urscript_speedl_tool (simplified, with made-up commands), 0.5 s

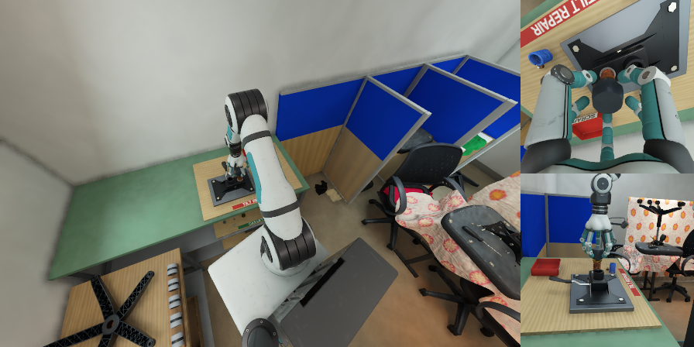R -129 835 646, 1 100 0, -56 0 83, 63, tips 0 -39 146, 37 -12 147, 23 32 147, -23 32 146, -38 -12 147. Base. Camera 1813, 0 80 60, 100 0 0

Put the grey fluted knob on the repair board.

speedl(in_tool([-0.001, 0.000, 0.001, 0.01, 0.01, 2.00]), a=5)
rq_move(153)
set_thumb([0.000, 0.000, 0.000])
set_index([0.000, 0.000, 0.000])
set_middle([0.000, 0.000, 0.000])
set_ring([0.000, 0.000, 0.000])
set_little([0.000, 0.000, 0.000])
set_base([0.000, 0.000, 0.000])
